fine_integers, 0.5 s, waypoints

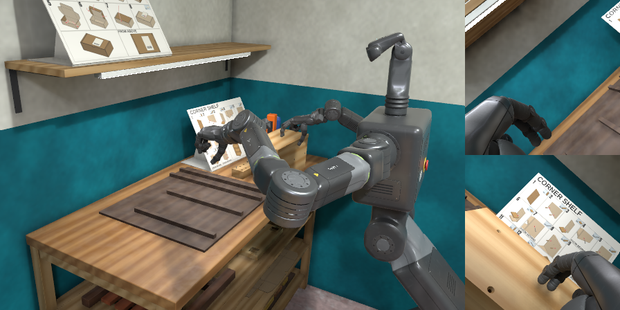R 472 -365 170, 34 2 -94, 94 6 34, 70, tips 15 4 125, 23 89 125, 6 89 125, -10 40 66, -22 39 59. L 496 270 272, 41 -11 -91, -88 23 -42, 38, tips 15 -20 124, 24 -73 125, 6 -73 125, -10 -40 66, -21 -39 60. Base. Camera -141 1244 689, 46 -82 -34, -86 -50 3
47222,-36512,16952,19743,21021,3679,6980,1500,436,12453,2346,8910,12503,637,8922,12501,-998,4024,6604,-2157,3947,5924,49580,27008,27218,-17266,22440,-4967,3820,1527,-2024,12448,2386,-7341,12538,591,-7347,12493,-981,-4017,6618,-2120,-3909,5966,0,0,0

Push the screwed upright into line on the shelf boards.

47771,-36608,16859,19736,21012,3687,6960,1507,446,12455,2344,8890,12492,720,8830,12446,-988,4029,6594,-2141,3945,5928,49585,27008,27214,-17267,22439,-4977,3838,1536,-2022,12449,2388,-7357,12540,593,-7351,12489,-986,-4019,6677,-2055,-3862,5981,-4,-3,1
